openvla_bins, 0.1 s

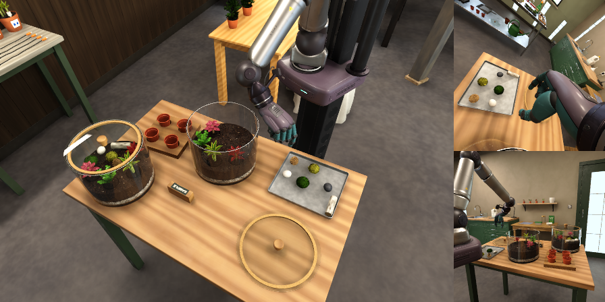R 175 -39 944, 11 68 72, 72 45 -53, 34, tips 15 13 124, 15 81 125, 6 43 74, -9 40 66, -21 39 60. Base. Camera 930, -4 -66 -75

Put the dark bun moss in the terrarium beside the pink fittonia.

141 136 134 133 139 134 97 128 128 128 128 128 128 128 128 128 128 128 128 128 128 128 128 128 128
